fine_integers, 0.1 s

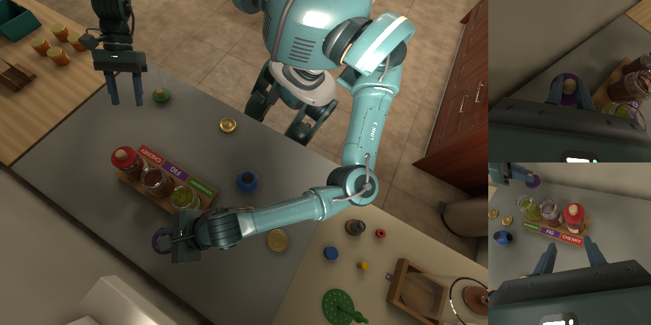R 550 -161 1084, 47 47 -75, 71 -70 0, 52. L 702 168 982, 60 -48 -64, -62 -78 0, 24. Base. Camera 594 319 1571, -29 -26 -92, -73 68 4
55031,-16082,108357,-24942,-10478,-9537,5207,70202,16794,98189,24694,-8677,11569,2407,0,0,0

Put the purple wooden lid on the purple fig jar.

55022,-16093,108354,-24946,-10504,-9566,5208,67882,15209,102497,24038,-9738,11127,1202,-3,5,0
